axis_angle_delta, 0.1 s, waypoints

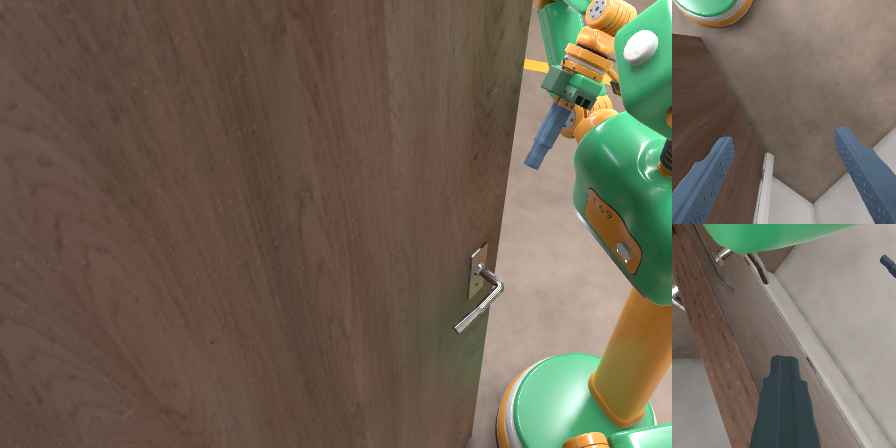R 218 -106 1270, 68 33 -66, 8 86 51, 0. L 413 312 1069, 0 0 -100, 0 100 0, 80. Camera 722 488 2240, -16 -54 -83, -90 42 -9

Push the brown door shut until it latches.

right position: 1.7 0.2 1.3; rotation: 0.53 -0.80 -0.28 5.0; gripper: 0.0
left position: 0.0 0.0 0.0; rotation: 0.43 -0.90 -0.02 0.1
